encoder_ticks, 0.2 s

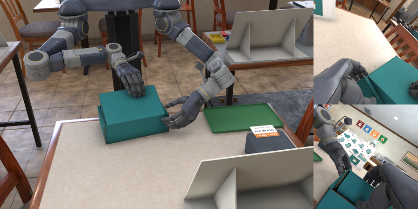R joints 20 77 -101 122 -1 -82 92, 460 50 863, 55 23 -80, 76 25 60, 49, tips 15 15 124, 20 79 126, 4 79 125, -12 79 122, -28 81 110. L joints 49 58 -62 71 102 -74 22, 546 143 824, -37 -81 -44, -92 27 29, 54, tips 15 -13 125, 21 -81 126, 4 -82 125, -12 -82 122, -28 -84 109. Torso joints 409. Base. Camera 1527 30 1428, -86 7 -50, 10 99 -4
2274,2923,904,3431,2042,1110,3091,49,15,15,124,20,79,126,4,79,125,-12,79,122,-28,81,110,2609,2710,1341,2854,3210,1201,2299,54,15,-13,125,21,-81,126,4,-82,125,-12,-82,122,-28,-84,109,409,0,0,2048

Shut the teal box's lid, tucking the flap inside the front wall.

2261,2922,920,3420,2067,1099,3085,50,16,12,125,21,83,126,4,84,125,-12,85,122,-28,87,109,2608,2710,1341,2854,3211,1201,2299,54,15,-13,125,21,-82,126,4,-81,125,-12,-82,122,-28,-84,109,409,0,0,2048
